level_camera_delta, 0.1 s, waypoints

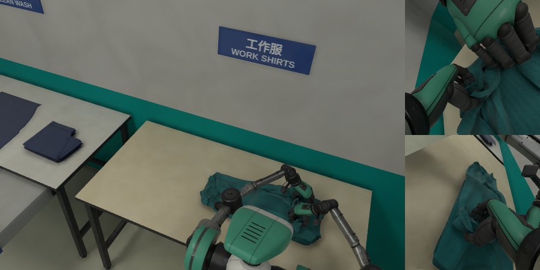R 498 1447 1044, 0 100 0, -84 0 54, 43, tips 15 17 124, 21 76 126, 4 75 125, -12 75 122, -28 75 110. L 545 1449 1178, 7 98 17, -87 -2 50, 44, tips 15 -17 124, 21 -76 125, 4 -75 125, -13 -75 122, -28 -75 110. Base. Camera 2336, 1 65 76, 100 -2 0

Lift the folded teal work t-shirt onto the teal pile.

R500499500500500500499t500502500i500500500m500500500r500501500l500501500 L500499500500499499498t500499500i500500500m500499500r500499500l500497499 B500500500
